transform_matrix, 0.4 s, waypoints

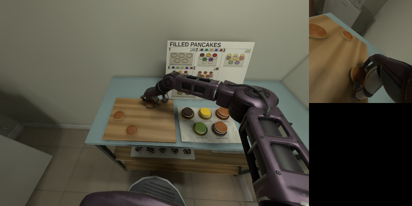R 493 149 26, 0 0 -100, 7 100 0, 26, tips 13 13 90, 13 66 91, 5 38 53, -8 36 48, -18 35 44. Base. Camera 125 20 508, 61 18 -78, 28 -96 0
matrix: -0.997 0.071 -0.001 0.493 0.071 0.997 0.004 0.149 0.001 0.004 -1.000 0.026; gripper: 0.026; thumb: 0.013 0.013 0.090; index: 0.013 0.066 0.091; middle: 0.005 0.038 0.053; ring: -0.008 0.036 0.048; little: -0.018 0.035 0.044
base: 0.000 0.000 0.000

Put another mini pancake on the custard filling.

matrix: -0.997 0.071 -0.001 0.495 0.071 0.997 0.004 0.115 0.001 0.004 -1.000 0.053; gripper: 0.011; thumb: 0.013 0.018 0.090; index: 0.013 0.061 0.090; ring: -0.008 0.036 0.047; little: -0.018 0.035 0.043
